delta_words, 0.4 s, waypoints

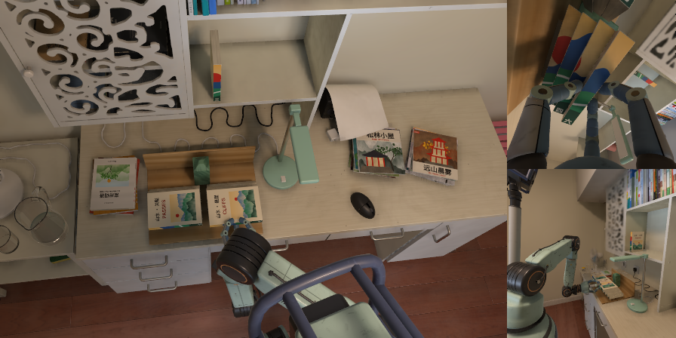R 53 1350 460, -12 0 99, -1 -100 0, 25, tips 0 -23 146, 15 11 144, -15 11 144. Base. Camera 1457, 7 90 43, 100 -8 0

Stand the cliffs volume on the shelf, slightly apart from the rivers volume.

R right 2 near 10 close 16t500509498i499493499m502494500 B500500500
